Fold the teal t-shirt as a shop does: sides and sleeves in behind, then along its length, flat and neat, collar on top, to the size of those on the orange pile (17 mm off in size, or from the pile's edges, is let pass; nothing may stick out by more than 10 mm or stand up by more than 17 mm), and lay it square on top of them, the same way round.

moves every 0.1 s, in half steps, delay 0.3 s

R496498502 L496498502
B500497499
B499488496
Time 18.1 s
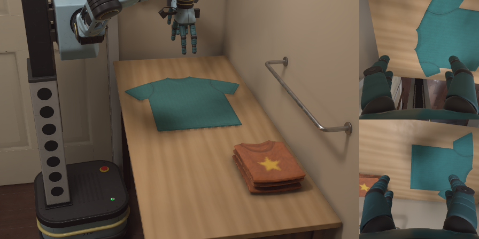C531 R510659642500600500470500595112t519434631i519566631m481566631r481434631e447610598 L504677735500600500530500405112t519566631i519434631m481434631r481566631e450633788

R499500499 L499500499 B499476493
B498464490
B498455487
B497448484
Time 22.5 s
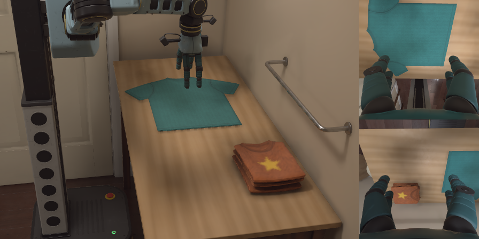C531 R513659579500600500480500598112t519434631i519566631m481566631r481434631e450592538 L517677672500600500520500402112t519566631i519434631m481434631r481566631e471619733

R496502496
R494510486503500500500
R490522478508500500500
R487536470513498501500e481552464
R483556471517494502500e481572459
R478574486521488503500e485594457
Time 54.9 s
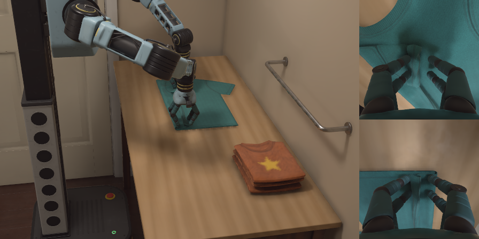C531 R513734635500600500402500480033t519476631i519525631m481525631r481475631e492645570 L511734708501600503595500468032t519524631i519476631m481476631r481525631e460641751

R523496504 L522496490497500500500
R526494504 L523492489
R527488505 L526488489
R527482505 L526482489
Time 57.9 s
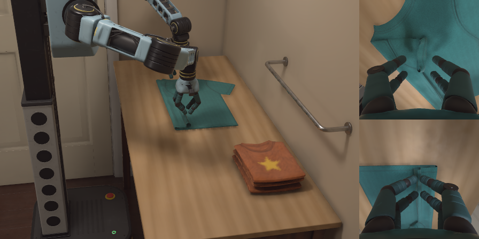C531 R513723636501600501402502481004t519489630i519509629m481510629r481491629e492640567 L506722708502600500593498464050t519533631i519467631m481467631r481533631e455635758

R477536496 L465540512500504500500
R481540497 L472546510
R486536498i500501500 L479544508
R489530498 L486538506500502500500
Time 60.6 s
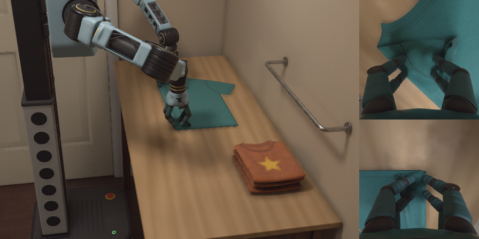C531 R506736635501600501402501481013t519485631i519515631m481514631r481486631e491646568 L496735711502600499592498460050t519533631i519467631m481467631r481533631e451640760

hold
R497502500 L499500501
hold
Rr500499500
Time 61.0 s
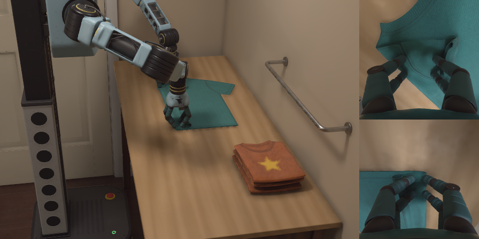C531 R506737635501600501402502481013t519486631i519515631m481514631r481486631e491646568 L496736711502600499592498460050t519533631i519467631m481467631r481533631e451641760

L499500499
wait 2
L499502499
Rr500499501 L499506499
hold
L497506500
hold
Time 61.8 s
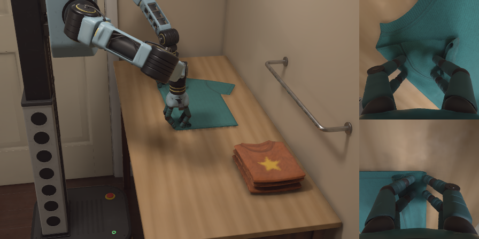C531 R506737635501600501402502481013t519486631i519515631m481514631r481486631e491646568 L496736711502600499592498460050t519533631i519467631m481467631r481533631e451641760

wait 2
R500502500t500487499i500512500m500512500r500486500 L500502500t500512500i500486500m500487500r500512500
R503502500t500471498i500524500m500524500r500470498 L503502497t500524500i500471499m500471499r500524500
R506500500t500467497i500523500m500524500r500466497 L505502497t500531500i500458496m500458496r500532500
R507500501t499472497r500470496 L505502497t500524499i500461493m500461493r500527499
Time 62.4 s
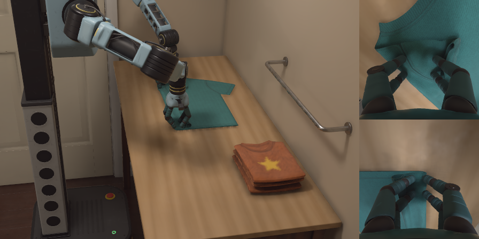C531 R506737635501600501402502481013t519485631i519515631m481514631r481485631e491646568 L496737711502600499592498460050t519533631i519467631m481467631r481533631e451641760

R507500501t499483498r500480497 L505502497t500516498i500470491m500483497r500521497
R509500502t500501501m500503500r500499500 L505500497t500505499m500502501r500516495
R507500501t500510503i500495500m500494500r500511503 L507500495t500499500i500501500m500509504r500510496
R507502501t501518502i500484498m500484498r500523502 L507500495i500512506m500508503r500501499
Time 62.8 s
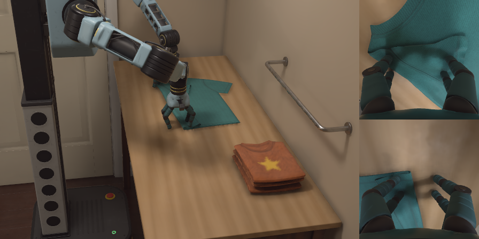C531 R507737635501600501402501481073t518449628i519538631m481538631r481450629e491646568 L497737711502600500592498460112t519567631i519423627m481424627r481565632e452642759

R507502501t500522500i500473495m500473495r500532498 L507502495i500515507r500495502
R506504502t500520498i500474494m500474494r500529496 L507502495r500493502
R506504502t500514498i500484496m500484496r500519496 L507502495
R507502501t500509499i500493499m500493499r500509498 L507502495i500505502r500497501
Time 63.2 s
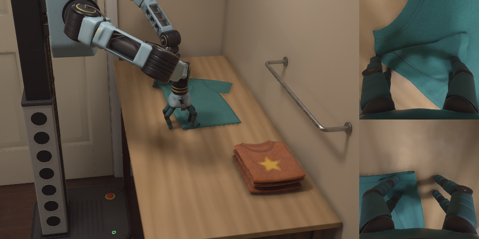C531 R509737635501600501402502481054t518461631i519530631m481530631r481462631e491647569 L498737710502600499592498460112t519566631i519425628m481432631r481572629e453642758

R507500501t500505501i500499502m500500502r500501501 L507502495i500505502r500498501
R507500501t500502501i500502503m500502503r500498502 L508502497i500506502
R507502501i500503503m500503503r500497503 L508502497
R507502501t500500501 L508502497i500506502
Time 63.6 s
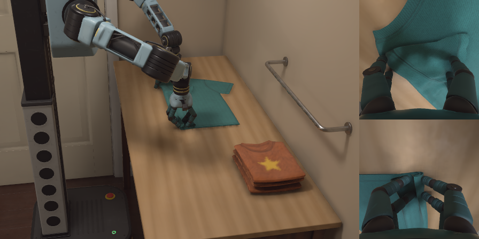C531 R510737635502600501402502481016t518478629i519511626m481511627r481484627e491647570 L499737710502600500592498460112t519566631i519431630m481434631r481567631e454642757

R507502501t500499501i500502501r500497501 L507502495i500506502
R508502500i500501501m500501501 L507502495t499500501i500506502
L508502497
R506502500r500498501 L508502497
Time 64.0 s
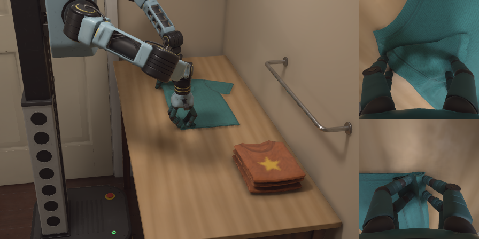C531 R511737636502600501402502481017t518480630i519514630m481514630r481483630e492647570 L501737709502600500592498460112t519566631i519433630m481434631r481566631e455642756

Rr500498501 L508502497i500505502
Rt500498501 L508502497
L507500495
Rr500498501 L507502495t501500499
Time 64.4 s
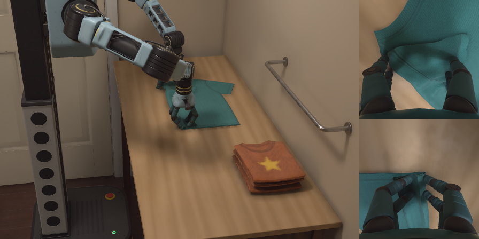C531 R512737636502600501402502481018t518480630i519515630m481515630r481481630e492647570 L502737709502600500592498460112t518566632i519434631m481434631r481566631e455643756

L505502497
Lt501501499i500504502
hold
hold
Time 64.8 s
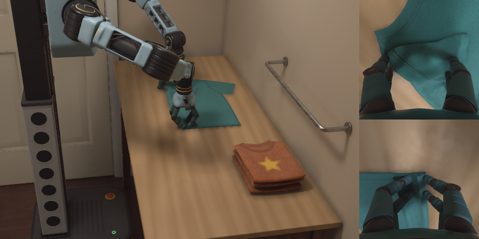C531 R512737636502600501402502481019t518480630i519515630m481515630r481481630e492647570 L503737708502600500592498460112t518566631i519435631m481434631r481566631e456643755

Ri500500501
hold
Rm500501500 Lr500500499
R499502499t500499501i500501500 L499502501
R496502499i500504500m500504501 L496502502t499500500
R491502498i500506500m500505501r500498501 L493502505r500501500
R490504496 L489502506
R487502497500500500500m500503500r500498501 L486502509i500504501
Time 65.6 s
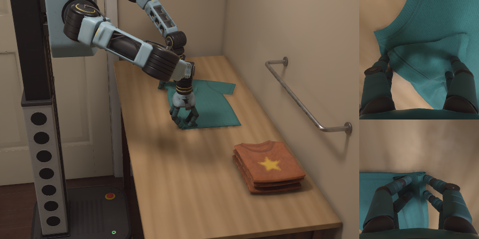C531 R512737636502600501402502481019t518480630i519516631m481516631r481481630e492647570 L503737708502600500592498460112t519566631i519434631m481434631r481566631e456643755

R486504495 L484502509
R483502495 L484502509i500501500
R483504495r500499500 L484502509
R483502495 L484502509t501500500i500498499
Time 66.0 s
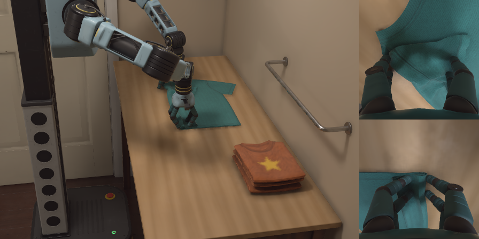C531 R511737636502600501402502481026t518479631i519521631m481520631r481479631e491647570 L502737709502600500592499460112t518567631i519437632m481434631r481567631e455642756

R483502495 L482502508i500498499
R483502495 L482504508i500497499
R483504495r500501500 L481502510
R483504495 L484502509i500498500
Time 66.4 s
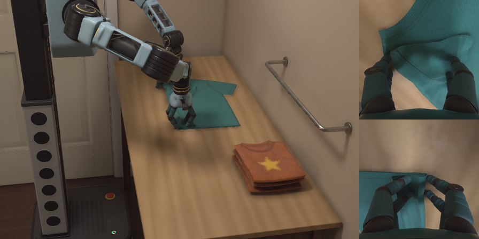C531 R509737635502600501402503481027t518478631i519521631m481521631r481478631e491647569 L500737710502600500592498460112t518567631i519437632m481434631r481567631e454642757

R484502497t501501500 L484502509
R486502495 L486502506i500499500
Rr500501500 L488502505
R493502496r500502500 L492502503t500499500
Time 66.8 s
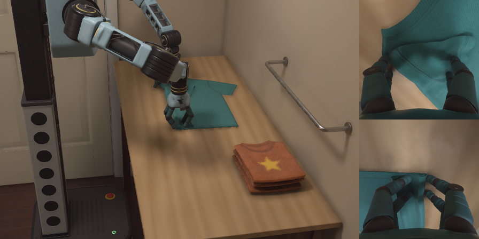C531 R507737635502600501402502481027t519478631i519521631m481521631r481478631e491647568 L498737711502600500592498460112t519567631i519434631m481434631r481567631e452642759

Rt500502500
Lt499499501
Rt499501500
Rt499501500 Lr500499501
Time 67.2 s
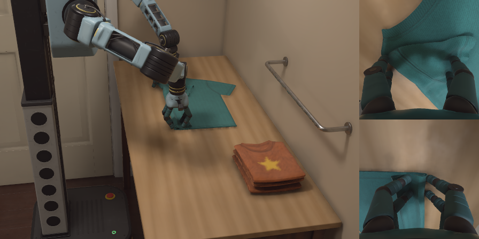C531 R506737634502600501402502481026t519479631i519521631m481521631r481479631e490647567 L496737712502600500592498460112t519566631i519433631m481434631r481567631e451642760

hold
Li500501500r500498501
Lt500499500
hold
R497496500t500500501 L497496500
R497488500t500499500r500499500 L497486500r500499500
R497472500 L497472500t501500500
R499458499499500501500 L497458500
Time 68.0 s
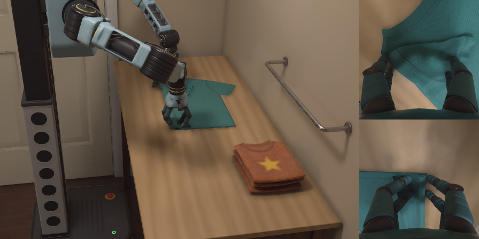C531 R506737634502600501402502481026t518479631i519521631m481521631r481480631e490647567 L496737712502600500592498460112t518566631i519434631m481434631r481566631e451642760

R499448499 L497448500r500501500
R500446500 L500444500
R507446501 L506444500
R514446502 L513446501
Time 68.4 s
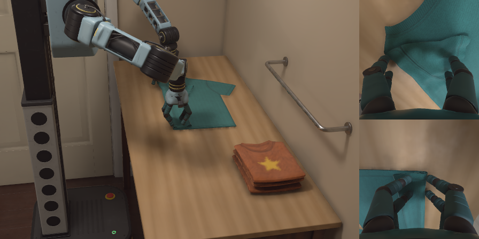C531 R505731634501600500402502481026t518479631i519521631m481521631r481479631e490644566 L496731712502600499592498460112t519566631i519434631m481434631r481566631e450639762

R523448504499500501500 L523448501499498501500
R530450505 L530450502
R540452506 L538450502500496503500
R546454509 L544452502501496501500
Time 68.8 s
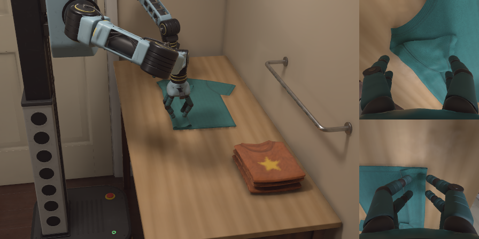C531 R507723635501600500402501481026t518479631i519521631m481521631r481479631e491641565 L498723712502600499592498460112t519566631i519434631m481434631r481566631e449636763

R551456508500500503500 L550456501501494501500
R556460509 L554460502
R550468507 L550468501501496501500
R542476507 L541474502500496500500
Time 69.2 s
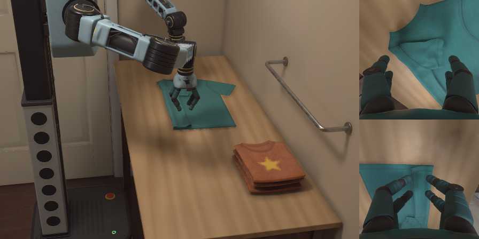C531 R515715636500600500402500481026t518479631i519521631m481521631r481479631e492638566 L506715713501600499593499463112t519566631i519434631m481434631r481566631e451633761

R526486504 L526484501
L513490501500498500500
R504496501
hold
